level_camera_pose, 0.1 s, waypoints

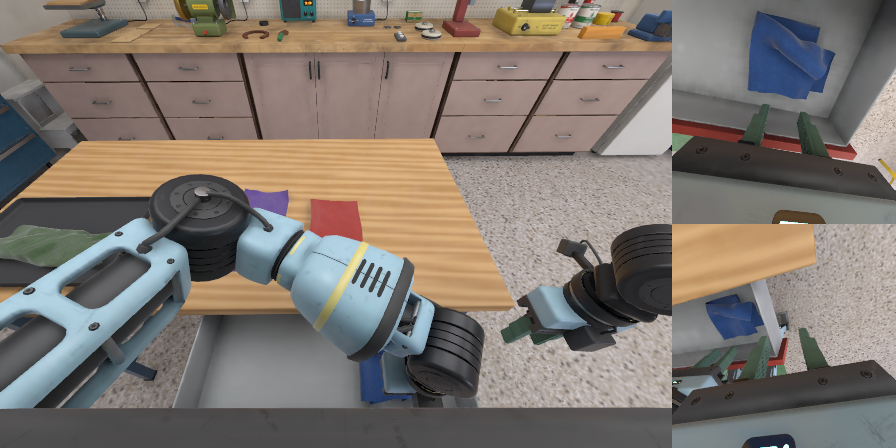R 306 435 142, -14 99 0, 99 14 0, 41. L 123 518 84, 0 100 -1, 100 0 -1, 40. Base. Head 0 49. Camera 1356, 0 75 66, 100 0 0
R576609285486599500599514500041 L531630271500600499600500499040 B500500500 E500500

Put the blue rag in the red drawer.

R578609285487599501599513500041 L533636270500600500600500497040
